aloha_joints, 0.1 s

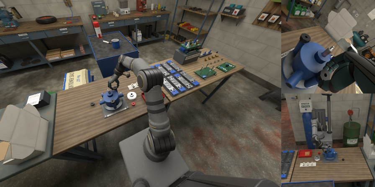R joints 13 37 16 75 30 73 -101, 526 84 135, -2 1 -100, -1 100 1, 23, tips 11 20 104, 20 56 105, 5 55 105. Torso joints 513. Base. Camera 8 125 660, 56 -28 -78, -45 -89 0
[0.233, 0.654, 0.272, 1.309, 0.520, 1.275, -1.759, 0.28, 0.011, 0.020, 0.104, 0.020, 0.056, 0.105, 0.005, 0.055, 0.105, 0.513, 0.000, 0.000, 0.000]

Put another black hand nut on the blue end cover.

[0.230, 0.451, 0.229, 1.618, 0.651, 0.909, -1.495, 0.10, 0.013, 0.036, 0.100, 0.019, 0.049, 0.104, 0.005, 0.048, 0.103, 0.513, 0.000, 0.000, 0.000]
